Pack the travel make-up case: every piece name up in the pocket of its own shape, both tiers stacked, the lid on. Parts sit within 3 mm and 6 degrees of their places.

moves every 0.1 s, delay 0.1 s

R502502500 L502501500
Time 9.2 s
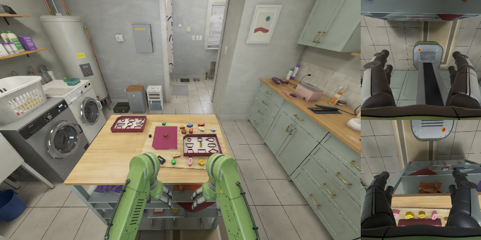C538 R535660314500600500400500499126t518426647i518574647m482574647r482426647e553626244 L475660315500600500600500501126t518574647i518426647m482426647r482574647e456626245 E500537

R501499500 L502499500
R501492500e500487501 L501492500e500488500
R501486500e500481500 L501486500e500481500
R501485500e500480500 L501485500e500480500
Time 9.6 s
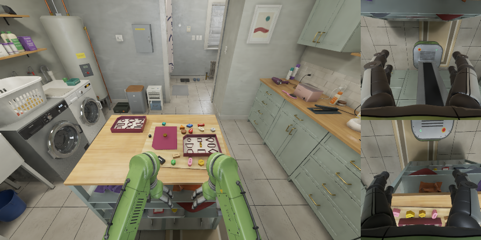C538 R535659314500600500400500500126t518426647i518574647m482574647r482426647e552626244 L474659315500600500600500500126t518574647i518426647m482426647r482574647e455626245 E500537

R501492499e500486500 L501492499e500486499
Le500492500
hold
R500501500
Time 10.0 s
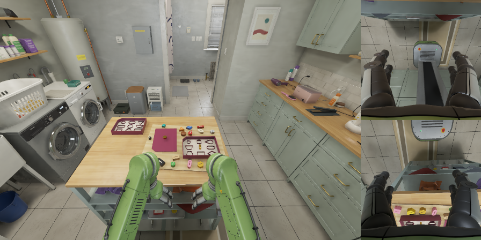C538 R535660314500600500400500500126t518426647i518574647m482574647r482426647e552626244 L474660315500600500600500501126t518574647i518426647m482426647r482574647e455625245 E500537

hold
hold
B501503496
B505511485
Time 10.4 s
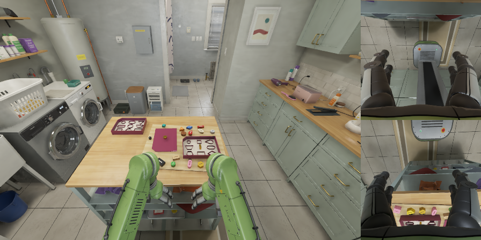C538 R535659314500600500400500499126t518426647i518574647m482574647r482426647e552626244 L474660315500600500600500501126t518574647i518426647m482426647r482574647e455625245 E500537

B510523470
B515535454
B520545440
B524552431
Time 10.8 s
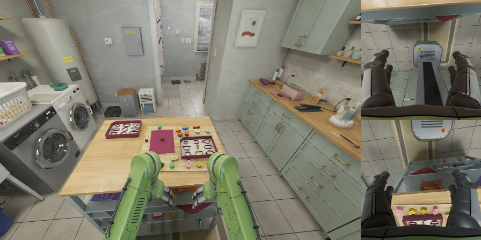C537 R538658316501600501400501499126t518426647i518574647m482574647r482426647e560625249 L478659317501600501600499501126t518574647i518426647m482426647r482574647e463624248 E500537

B527557426
B527557424
B526556425
B524553430
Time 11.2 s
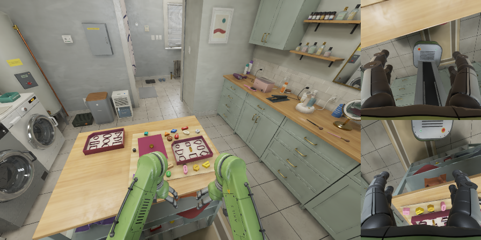C538 R543659313500600500400500500126t518426647i518574647m482574647r482426647e563625242 L483659314500600500600500500126t518574647i518426647m482426647r482574647e467623243 E500537

B521548437
B518540448
B513530461
B508519476
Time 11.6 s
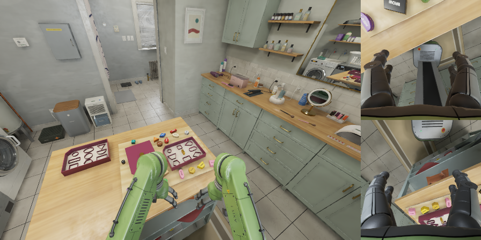C538 R544658314501600500400501500126t518426647i518574647m482574647r482426647e565625243 L483659314501600500600499500126t518574647i518426647m482426647r482574647e468623245 E500537

hold
hold
hold
hold
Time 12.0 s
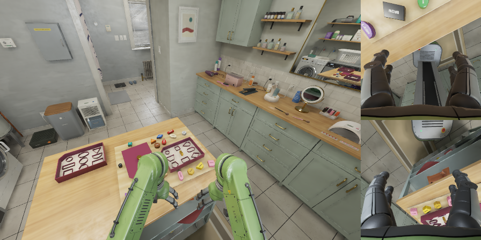C538 R543658313500600500400500500126t518426647i518574647m482574647r482426647e561625242 L483659314500600500600500500126t518574647i518426647m482426647r482574647e464623246 E500537

hold
hold
hold
hold
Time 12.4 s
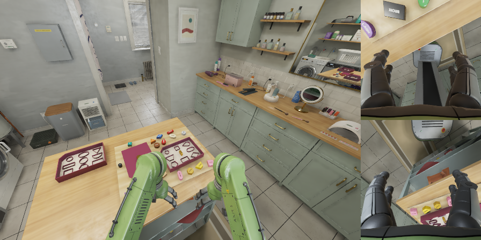C538 R542658314501600500400501500126t518426647i518574647m482574647r482426647e561625243 L482659314501600500600499501126t518574647i518426647m482426647r482574647e464623246 E500537

hold
hold
R501501501500496500500t500501500i500499500m500499500r500501500 L503500498t500499500i500501500m500501500r500499500
R499501507500491500500t500507500i500494500m500494500r500506500 Lt500493500i500507500m500507500r500493500
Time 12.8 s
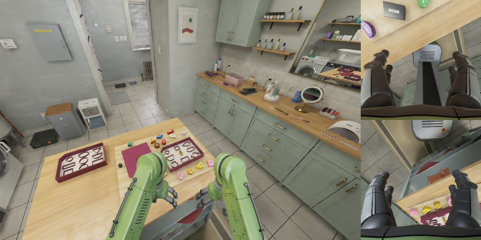C538 R542659314500600500400500499126t518426647i518574647m482574647r482426647e561625243 L482659314500600500600500501126t518574647i518426647m482426647r482574647e464623247 E500537

R497501516500482500500t500512500i500488500m500488500r500512500 Lt500488500i500512500m500512500r500488500
R497502525500473500500t500511500i500489500m500489500r500511500 L501501502t500489500i500511500m500511500r500489500
R499502534500464501500t500509499i500489499m500489499r500511499e490496538 L505501505500498500500t500491500i500511500m500511500r500489500
R502501540500458501500t500506500i500489500m500489500r500511500e489495543 L510501510500495500500t500494500i500511500m500511500r500489500
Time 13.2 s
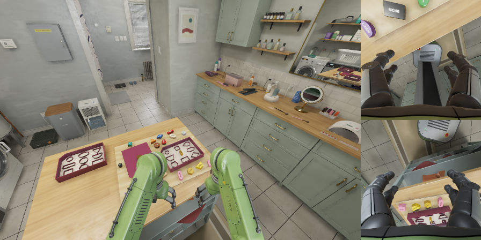C538 R541658321501600500405500470107t518438647i518562647m482562647r482438647e560623249 L482659314500600500600500501107t518562647i518438647m482438647r482562647e464623246 E500537

R509501544500453501500t500505500i500489500m500489500r500511500e490494544 L517501520500490500500t500495500i500511500m500511500r500489500e499501503
R516500543501452500500t500505500i500488500m500488500r500512500e493493528 L523500530500485500500t500495500i500511500m500511500r500489500e508502527
R527501536501452500500t500507500i500489500m500489500r500511500 L531501540500479500500t500494500i500511500m500511500r500489500e514505541
R536501528500452500500t500508500i500489500m500489500r500511500 L537501548500475500500t500492500i500511500m500511500r500489500e517503548
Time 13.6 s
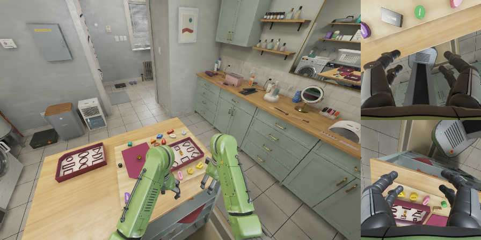C538 R545658338500600500442500418086t518446647i518548647m482548647r482452647e559621264 L489658323500600500599500517087t518555647i518451647m482451647r482549647e467622254 E500537

R544500518500452500500t500509500i500488500m500488500r500512500 L541500552500473500500t500491500i500511500m500511500r500488500e519495550
R548502508501452501500t500509500i500488500m500488500r500512500 L542501553501473500500t500491500i500512500m500512500r500488500e519491549
R548501499501453501500t500509500i500488500m500488500r500512500e501491501 L542501553501473500500t500491500i500512500m500512500r500488500e518486547
R546501492501455500500t500508500i500495500m500495500r500505500e500498500 L541501552502475500500t500492500i500512500m500512500r500489500e517485546
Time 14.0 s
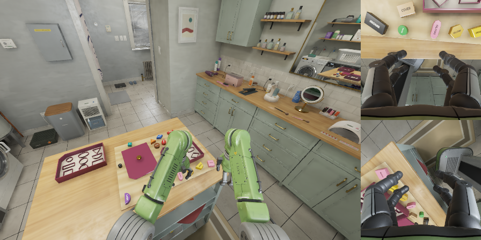C538 R561659344499600499507499400062t518456647i518535647m482535647r482465647e562616270 L505659344499600499585501552063t518544647i518465647m482465647r482535647e479621275 E500537

R541502488501461499500t500511500i500495500m500495500r500505500 L537503547502478499500t500490500i500506500m500506500r500494500e514489541
R536504487501468500500t500508500i500499500m500499500r500501500 L531507541502483499500t500488500i500505500m500505500r500495500
R527510488500478500500t500508499i500485497m500485497r500514497 L523516531502489499500t500488500
R518518491499487500500t500502500i500499500m500499500r500501500 L516524521501494499500t500493498i500514496m500514496r500486496
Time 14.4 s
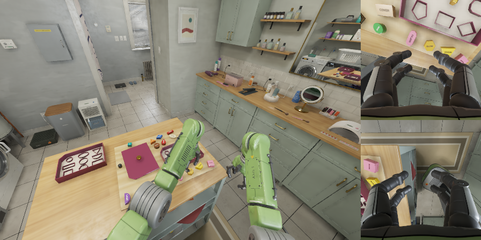C538 R577660340499600500555500416046t518468647i518529647m482529647r482471647e566617267 L518661362499600499568502574042t518531647i518473647m482473647r482527647e489614294 E500537

R510525494499494499500t500504499i500496499m500496499r500504499 L509530511501497499500t500498500i500501500m500501500r500499500
R505526498500498499500t500502500i500506501m500506501r500495501 L504530504t500499500
R502521499 L502524501
R501512500 L502514500
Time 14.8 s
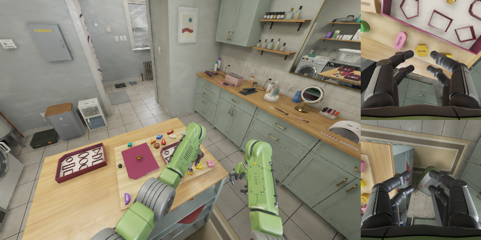C538 R580669338500600499562499421038t518472646i518526646m482526646r482474646e567621265 L521671366499600499565501576034t518526647i518477647m482477647r482523647e492616298 E500537

hold
R502502500
hold
hold
hold
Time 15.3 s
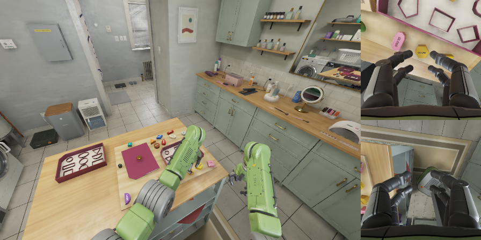C538 R580671339500600499562499421040t518472646i518528647m482528647r482472647e567622265 L521673366500600500565500576034t518526647i518475647m482475647r482525647e492618298 E500537

hold
hold
R502502499
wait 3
L501508503
L500514505500499500500
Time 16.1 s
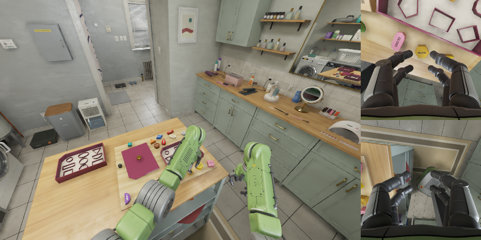C538 R580671338500600499562499421040t518472646i518528647m482528647r482472647e567622265 L521673366500600500565500576034t518526647i518475647m482475647r482525647e492618298 E500537

L500516504
L501513503
L501508502
hold
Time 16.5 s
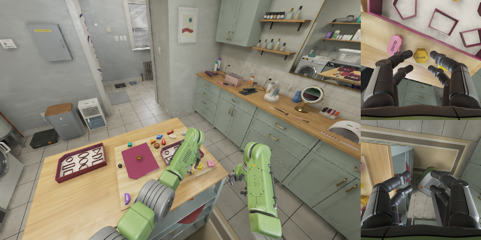C538 R580671338500600499562499421040t518472646i518528647m482528647r482472647e567622265 L520679367500600500564500577034t518526647i518475647m482475647r482525647e492619298 E500537

hold
L502501500
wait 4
L503502501
hold
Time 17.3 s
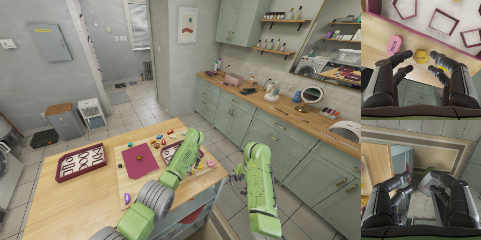C538 R580671338500600499562499421040t518472646i518528647m482528647r482472647e567622265 L520679367500600500564500577034t518526647i518475647m482475647r482525647e491620298 E500537

hold
hold
L502509501
L502515501500500499500
L501517501
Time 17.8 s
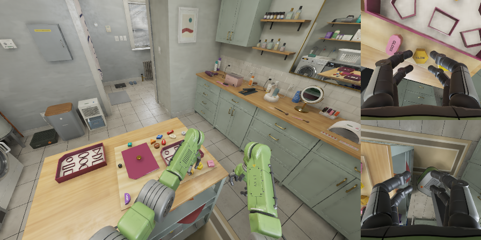C538 R580671338500600499562499421040t518472646i518528647m482528647r482472647e567622265 L521680368500600500564500577034t518526647i518475647m482475647r482525647e492620299 E500537

L501513501
L502509500
hold
hold
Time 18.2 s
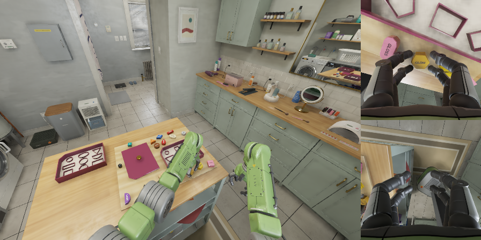C538 R580671338500600499562499421040t518472646i518528647m482528647r482472647e567622265 L521685367501600500564500577034t518526647i518475647m482475647r482525647e491622298 E500537

hold
L501502501t500495500i500506500m500506500r500494500
hold
Lt500495500i500506500m500506500r500494500
